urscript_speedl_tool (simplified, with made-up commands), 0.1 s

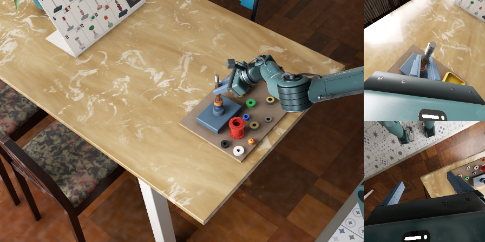R 507 1209 1313, 0 100 0, -79 0 -61, 110. L -9 1416 1270, -74 64 20, 26 1 96, 17. Camera 1573, -7 78 63, 100 9 0

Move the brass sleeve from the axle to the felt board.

right: speedl(in_tool([0.000, 0.000, 0.000, 0.00, 0.00, 0.00]), a=5)
right: rq_move(0)
left: speedl(in_tool([0.145, -0.003, -0.119, 0.00, 0.00, 0.00]), a=5)
left: rq_move(255)
